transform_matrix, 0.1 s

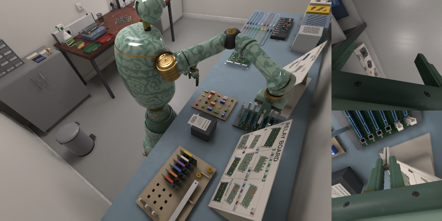R 373 -586 1013, -1 0 -100, 36 -93 -1, 11. L 398 105 706, 0 0 -100, 0 100 0, 110. Base. Camera -166 -869 1697, 16 62 -77, 89 -42 -15
right matrix: 0.934 0.356 -0.008 0.373 0.357 -0.934 0.005 -0.586 -0.006 -0.007 -1.000 1.013; gripper: 0.011
left matrix: -1.000 0.000 -0.001 0.398 0.000 1.000 0.000 0.105 0.001 0.000 -1.000 0.706; gripper: 0.110
base: 0.000 0.000 0.000

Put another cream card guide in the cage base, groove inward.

right matrix: 0.887 0.461 -0.004 0.403 0.461 -0.887 -0.002 -0.587 -0.005 0.000 -1.000 0.982; gripper: 0.006
left matrix: -1.000 0.000 0.000 0.398 0.000 1.000 0.000 0.105 0.000 0.000 -1.000 0.706
